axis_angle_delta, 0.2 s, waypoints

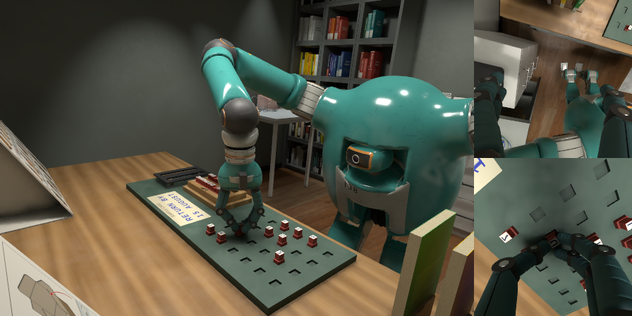R 521 -148 46, -6 1 -100, -74 67 5, 5, tips 0 -11 145, 12 13 146, -12 8 146. L 329 277 321, 0 -1 -100, -1 -100 1, 126, tips 0 75 145, 12 -74 147, -12 -74 147. Base. Camera 1002 219 376, -75 -60 -29, -63 77 4

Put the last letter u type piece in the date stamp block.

right position: -0.3 -0.3 2.1; gripper: 0.0; thumb: 0.0 0.5 -0.2; index: 0.0 -0.6 -0.2; middle: 0.0 -0.2 -0.1
left position: 0.0 0.0 0.0
base: 0.0 0.0 0.0
